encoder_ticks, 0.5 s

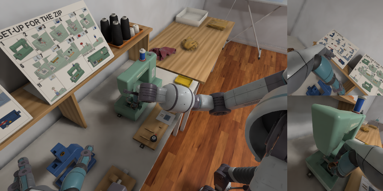R joints 50 -2 -52 95 -17 -109 100, 676 140 99, 22 18 -96, 62 -79 -1, 10, tips 21 37 153, 23 79 155, 9 55 93. L joints 5 25 67 139 58 -71 68, 420 598 455, 87 -37 -32, -42 -90 -9, 119, tips 21 13 152, 30 -130 154, 6 -130 154. Torso joints 513. Base. Camera 160 566 850, 50 -48 -72, -68 -73 1
2616,2029,1459,3134,1860,808,3189,10,21,37,153,23,79,155,9,55,93,2105,2332,2816,3627,2709,1237,2816,119,21,13,152,30,-130,154,6,-130,154,513,0,0,2048

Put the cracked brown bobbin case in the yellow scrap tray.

2612,2030,1459,3111,1854,837,3198,10,22,36,153,23,79,155,9,55,93,2105,2332,2816,3627,2709,1237,2816,119,21,13,152,30,-130,154,6,-130,154,513,0,0,2048
